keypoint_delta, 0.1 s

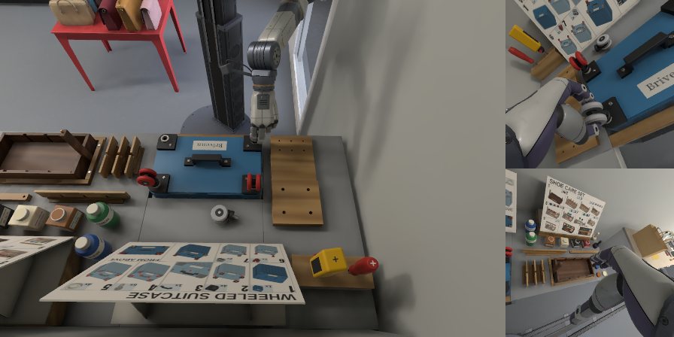R -431 259 570, 0 100 0, -63 0 -78, 96, tips 15 -12 123, 21 106 124, 4 106 125, -13 107 122, -28 104 102. L 23 639 483, 1 100 1, -1 -1 100, 30, tips 14 -23 124, 25 -67 125, 7 -68 125, -10 -43 56, -22 -42 51. Base. Camera 723, 1 87 49, 100 -1 0

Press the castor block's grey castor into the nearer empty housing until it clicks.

R500499501 L501495501499500486499500516t505462485i497516495m498519492r500501500l501501501 B500500500
